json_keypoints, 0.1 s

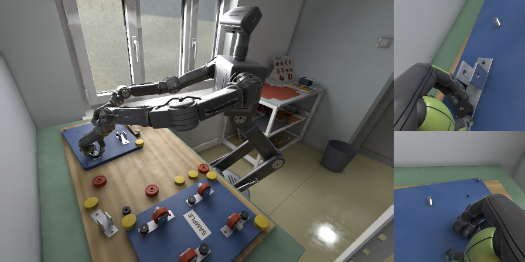R 708 8 49, 3 49 -87, 100 -1 2, 27, tips 15 26 125, 21 67 125, 4 68 125, -13 67 121, -28 70 109. L 672 227 45, 0 1 -100, -99 10 0, 20, tips 16 -29 124, 24 -63 125, 6 -64 125, -10 -40 59, -21 -39 53. Base. Camera 364 882 565, -16 -84 -52, -99 14 8
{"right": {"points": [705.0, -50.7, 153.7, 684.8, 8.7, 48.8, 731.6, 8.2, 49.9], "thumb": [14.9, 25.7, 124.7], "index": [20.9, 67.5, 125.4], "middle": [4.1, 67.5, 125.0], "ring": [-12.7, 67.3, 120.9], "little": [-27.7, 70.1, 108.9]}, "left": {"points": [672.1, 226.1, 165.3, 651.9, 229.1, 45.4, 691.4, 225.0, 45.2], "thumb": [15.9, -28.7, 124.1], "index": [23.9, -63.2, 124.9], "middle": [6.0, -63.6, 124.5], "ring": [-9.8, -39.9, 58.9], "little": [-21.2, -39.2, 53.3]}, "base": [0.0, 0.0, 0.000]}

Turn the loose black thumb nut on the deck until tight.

{"right": {"points": [705.1, -52.3, 137.0, 681.7, 8.0, 33.3, 728.1, 7.7, 33.0], "thumb": [15.1, 25.8, 124.8], "index": [20.9, 66.8, 125.5], "middle": [4.1, 66.8, 125.5], "ring": [-16.7, 89.1, 124.8], "little": [-27.7, 70.3, 109.0]}, "left": {"points": [674.1, 225.8, 164.6, 653.9, 229.2, 44.5, 695.1, 222.9, 44.6], "thumb": [15.4, -27.2, 124.1], "index": [22.8, -65.3, 124.8], "middle": [6.0, -65.6, 124.5], "ring": [-9.9, -39.9, 60.7], "little": [-20.8, -39.5, 53.7]}, "base": [0.0, 0.1, 0.000]}
